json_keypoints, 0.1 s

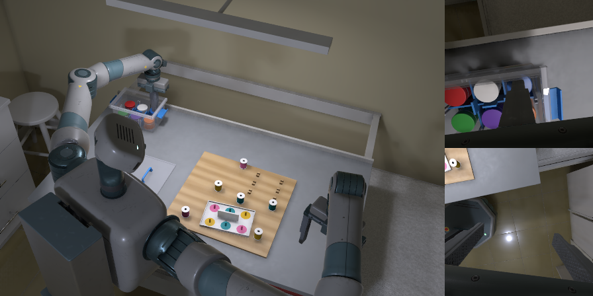R 334 -502 363, 0 0 -100, 0 -100 0, 128. L 702 542 58, 0 0 -100, 35 -94 0, 0. Base. Camera -430 -724 1431, 57 44 -69, 64 -77 4
{"right": {"points": [334.0, -502.3, 482.5, 333.7, -428.2, 362.6, 333.7, -576.2, 362.4]}, "left": {"points": [701.9, 542.6, 177.9, 705.7, 533.0, 58.0, 698.8, 551.8, 57.9]}, "base": [0.0, 0.0, 0.000]}

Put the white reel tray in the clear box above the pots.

{"right": {"points": [334.0, -502.1, 482.6, 333.8, -428.0, 362.7, 333.8, -576.0, 362.5]}, "left": {"points": [702.0, 541.6, 180.5, 705.7, 531.8, 60.5, 698.8, 550.6, 60.4]}, "base": [0.0, -0.1, 0.000]}
